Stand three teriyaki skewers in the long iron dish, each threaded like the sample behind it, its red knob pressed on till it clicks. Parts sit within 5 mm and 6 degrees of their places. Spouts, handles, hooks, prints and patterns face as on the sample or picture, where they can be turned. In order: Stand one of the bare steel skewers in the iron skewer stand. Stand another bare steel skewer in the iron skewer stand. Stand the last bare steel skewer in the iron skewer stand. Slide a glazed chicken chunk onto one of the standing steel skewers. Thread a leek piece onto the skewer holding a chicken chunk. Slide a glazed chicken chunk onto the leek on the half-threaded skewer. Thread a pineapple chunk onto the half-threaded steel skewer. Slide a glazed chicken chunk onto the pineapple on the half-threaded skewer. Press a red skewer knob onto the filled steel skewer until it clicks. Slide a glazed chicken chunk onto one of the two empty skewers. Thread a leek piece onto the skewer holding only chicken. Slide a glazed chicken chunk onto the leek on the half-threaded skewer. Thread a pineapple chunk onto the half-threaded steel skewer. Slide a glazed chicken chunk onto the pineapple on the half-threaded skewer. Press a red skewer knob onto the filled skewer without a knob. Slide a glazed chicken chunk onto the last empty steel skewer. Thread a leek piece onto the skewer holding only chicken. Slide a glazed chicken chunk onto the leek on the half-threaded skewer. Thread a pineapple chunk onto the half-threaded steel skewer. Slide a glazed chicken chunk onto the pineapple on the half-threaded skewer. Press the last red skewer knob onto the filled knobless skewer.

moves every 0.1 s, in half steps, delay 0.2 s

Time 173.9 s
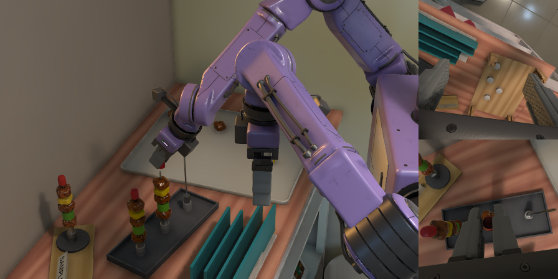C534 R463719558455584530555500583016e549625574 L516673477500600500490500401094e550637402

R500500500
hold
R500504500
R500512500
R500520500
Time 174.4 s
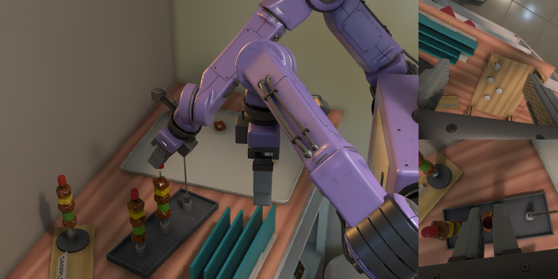C534 R462719558454584530555500584016e549626574 L516673477500600500490500401094e550637402

R500528500
R500532500
R498534500
R498530502
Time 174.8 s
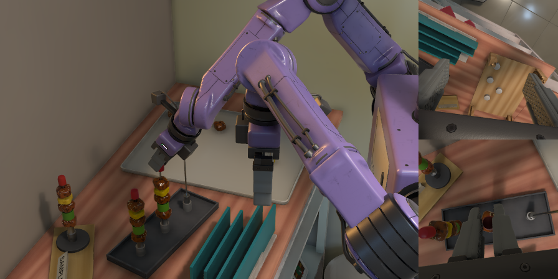C534 R462721558454584530555500584016e548626573 L516673477500600500490500401094e550637402

R498522502e488510502
R502522502
R500522502
R498522504
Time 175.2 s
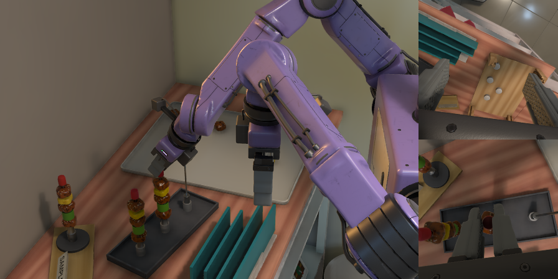C534 R462724558454583530555500584016e546628572 L517673477500600500490500401094e550637402

R496520502
R498518502
hold
hold
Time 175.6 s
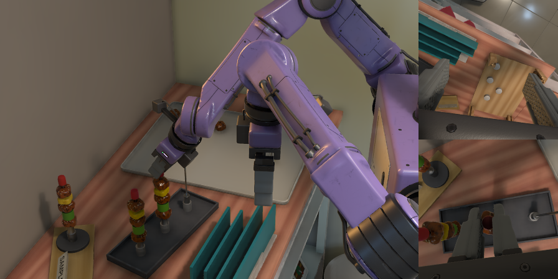C534 R462726558453583530555500584016e546628572 L517673477500600500490500401094e550637402

hold
R500510502
R502502502
R502496500
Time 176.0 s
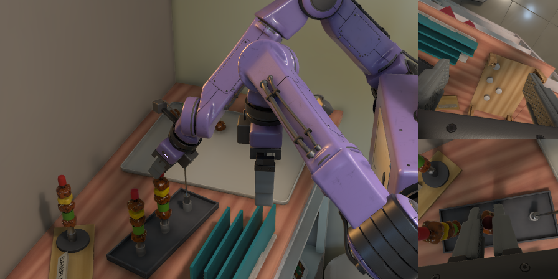C534 R462726558453583530555500584016e546628572 L517673476500600500490500401094e550637402

R500490502
R500488500
hold
hold
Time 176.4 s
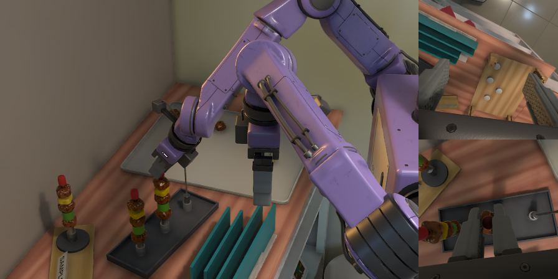C534 R462725558454584530555500584016e546628573 L516673477500600500490500401094e550637402

hold
hold
hold
R502506500
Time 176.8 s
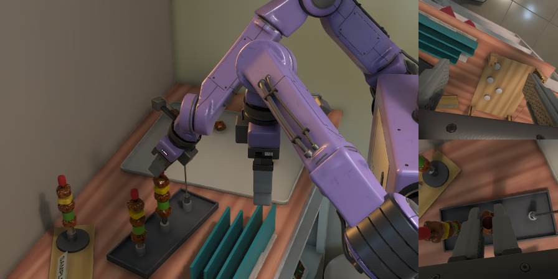C534 R462724558454584530555500584016e546628573 L516673477500600500490500401094e550637402

R502510502
R502510502
hold
hold
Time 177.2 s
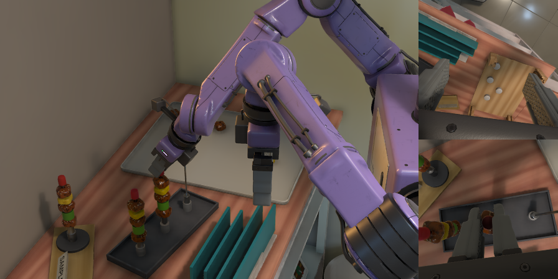C534 R462725558454584530555500584016e546628573 L516673477500600500490500401094e550637402

hold
R502500500500500500532
hold
hold
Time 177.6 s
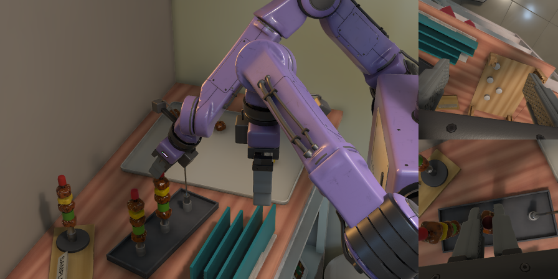C534 R462726558454584530555500584016e546628573 L516673477500600500490500401094e550637402

hold
R500498500
R502484498
R502464498
R506434500500504500500
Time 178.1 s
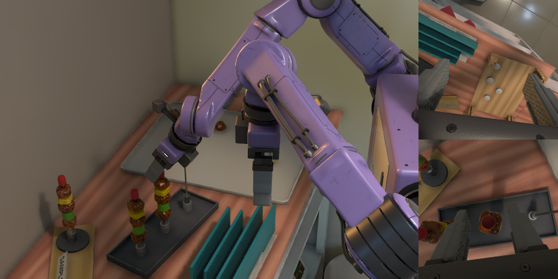C534 R463725558454584530555500584048e546628573 L516673477500600500490500401094e550637402

R510414512500508500500
R514418547500514500500
R519444583500518500500
R519482615500522498500e528488555
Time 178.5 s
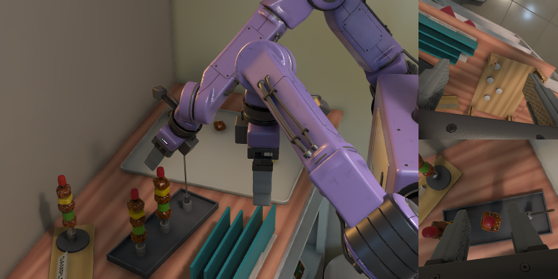C534 R463716559455584531557500582048e550625574 L516673477500600500490500401094e550637402

R519514633500524498500
R517536639500526500500
R515548637500526500500
R515554633500526500500
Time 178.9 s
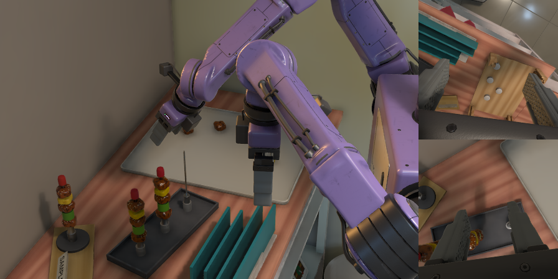C534 R466713579460584537567500574048e555622584 L516673477500600500490500401094e550637402

R515556633500526500500
R515558633500526500500e482524539
R515560633500526500500e480528541
R515564631502526500500e478534541
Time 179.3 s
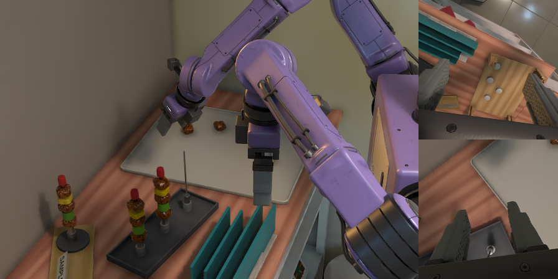C534 R468721597465584541576500565048e554624588 L516673477500600500490500401094e550637402

R515564631502526500500e476538541
R515564629502526500500
R515564629500524500500
R515564629500524500500
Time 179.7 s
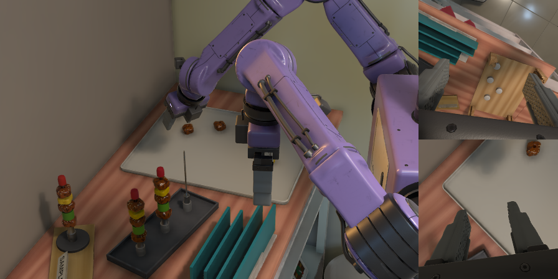C534 R471732621472584546585500552048e550631597 L516673477500600500490500401094e550637402

R515564629500524500500
R515566629502526500500
R513566629502526500500
R513566623502524500500e478572549
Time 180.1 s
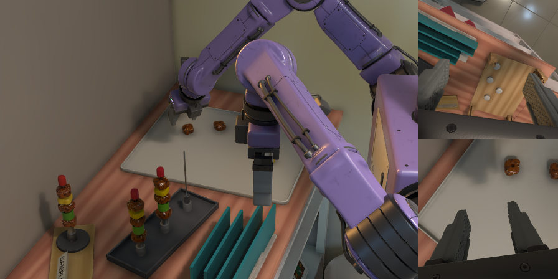C534 R473741638478584549591500542048e547637602 L516673477500600500490500401094e550637402

R512566613500522502500e482574549
R509564588500520502500e482570539
R503558564500516502500
R501540536
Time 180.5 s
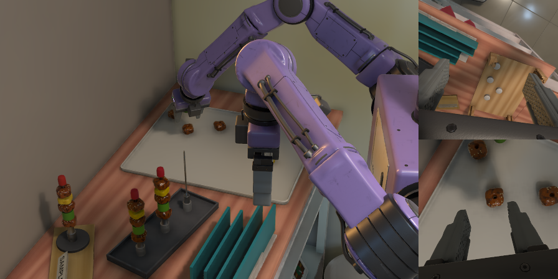C534 R474752657484584552596500529048e543648610 L516673477500600500490500401094e550637402

hold
hold
hold
hold
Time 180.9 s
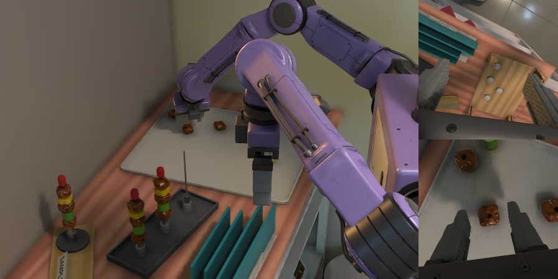C534 R475758664487584553597500524048e541655613 L516673477500600500490500401094e550637402

hold
R496520506
R494538510
R495548514
